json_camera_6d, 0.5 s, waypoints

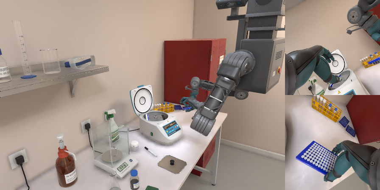R 443 102 1639, 15 98 -13, -6 14 99, 80, tips 15 0 125, 24 94 126, 6 95 125, -11 43 55. L 315 85 1417, -52 44 73, 44 87 -22, 58, tips 15 -10 124, 24 -84 125, 6 -83 125, -10 -40 66. Base. Camera 798, -3 -95 -31
{"right": {"position": [0.443, 0.102, 1.639], "rotation": [-0.986, 0.141, -0.084, -0.064, 0.142, 0.988], "gripper": 0.080, "thumb": [0.015, 0.000, 0.125], "index": [0.024, 0.094, 0.126], "middle": [0.006, 0.095, 0.125], "ring": [-0.011, 0.043, 0.055]}, "left": {"position": [0.315, 0.085, 1.417], "rotation": [0.733, -0.205, 0.649, 0.436, 0.873, -0.217], "gripper": 0.058, "thumb": [0.015, -0.010, 0.124], "index": [0.024, -0.084, 0.125], "middle": [0.006, -0.083, 0.125], "ring": [-0.010, -0.040, 0.066]}, "base": [0.000, 0.000, 0.000]}

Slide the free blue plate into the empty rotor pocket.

{"right": {"position": [0.403, 0.085, 1.590], "rotation": [-0.888, 0.159, -0.430, -0.378, 0.277, 0.883], "gripper": 0.065, "thumb": [0.016, 0.018, 0.125], "index": [0.023, 0.084, 0.126], "middle": [0.006, 0.085, 0.125], "ring": [-0.011, 0.043, 0.055]}, "left": {"position": [0.391, 0.066, 1.457], "rotation": [0.811, -0.155, 0.565, 0.313, 0.930, -0.194], "gripper": 0.059, "thumb": [0.015, -0.010, 0.124], "index": [0.024, -0.084, 0.125], "middle": [0.006, -0.083, 0.125], "ring": [-0.010, -0.040, 0.067]}, "base": [0.000, 0.000, 0.000]}
